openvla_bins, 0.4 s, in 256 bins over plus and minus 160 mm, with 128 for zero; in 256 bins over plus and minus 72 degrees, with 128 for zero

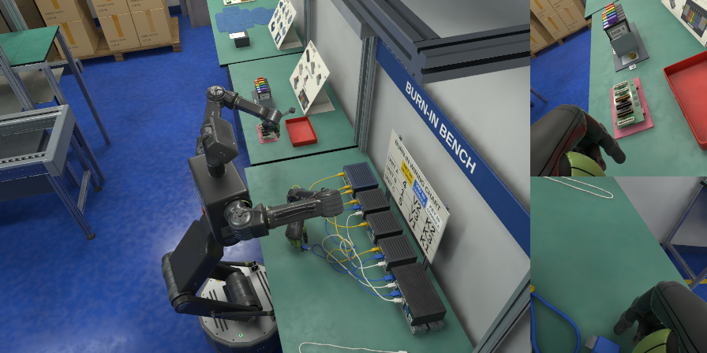R 169 300 1780, 34 75 57, -43 66 -62, 19, tips 15 23 125, 15 71 126, 7 44 74, -10 40 66, -22 39 59. L 59 -223 2105, 23 64 73, 38 63 -67, 9, tips 15 -30 124, 15 -64 125, 6 -43 74, -10 -41 66, -21 -39 60. Base. Camera 1498, -8 -71 -70

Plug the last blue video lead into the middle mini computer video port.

128 131 131 128 128 128 50 128 128 128 128 128 128 128 128 128 128 128 128 128 128 128 128 128 128 128 128 128 23 128 128 128 128 128 128 128 128 128 128 128 128 128 128 128 128 128 128
